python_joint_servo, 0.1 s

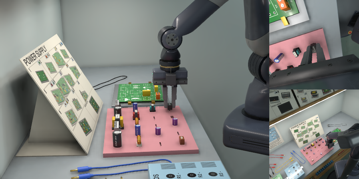R joints -37 21 109 0 49 95, 332 207 35, 1 0 -100, -85 -53 -1, 15. Torso joints 455. Camera -205 1293 453, 50 -81 -29, -85 -52 -3
arm.servo_j([-0.650, 0.368, 1.911, -0.003, 0.854, 1.660])
arm.gripper.move(0.015)
torso.move(0.455)

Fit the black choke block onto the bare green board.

arm.servo_j([-0.639, 0.320, 1.878, -0.003, 0.935, 1.612])
arm.gripper.move(0.000)
